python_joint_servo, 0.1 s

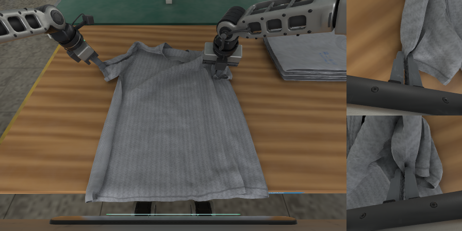R joints 95 23 -123 74 -90 55 62, 574 -154 20, 25 -4 -97, -13 -99 0, 5. L joints 84 37 -107 52 115 -54 -43, 617 276 17, 24 -29 -93, -76 -65 1, 4. Torso joints 382. Base. Head 0 57. Camera 110 0 441, 55 0 -84, 0 -100 0
right.servo_j([1.666, 0.393, -2.141, 1.297, -1.577, 0.953, 1.087])
right.gripper.move(0.005)
left.servo_j([1.462, 0.640, -1.866, 0.905, 2.005, -0.937, -0.744])
left.gripper.move(0.004)
torso.move(0.382)
base.move(0.000, 0.000, 0.000)
head.move(0.000, 0.995)

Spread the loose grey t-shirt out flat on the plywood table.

right.servo_j([1.660, 0.379, -2.137, 1.284, -1.574, 0.955, 1.089])
right.gripper.move(0.006)
left.servo_j([1.457, 0.632, -1.860, 0.884, 2.009, -0.943, -0.757])
left.gripper.move(0.001)
head.move(0.000, 0.993)
